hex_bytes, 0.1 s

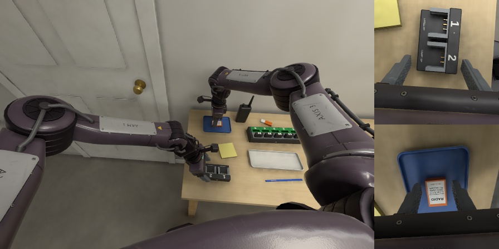R 148 641 537, 0 100 0, 7 0 100, 50. L 87 635 264, 47 88 -4, -9 0 -100, 83. Base. Camera 671, 0 78 62, 100 0 0

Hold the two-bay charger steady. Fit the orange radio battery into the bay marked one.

7FD8038328008008008B17DE80D84A8008008003ED800800800
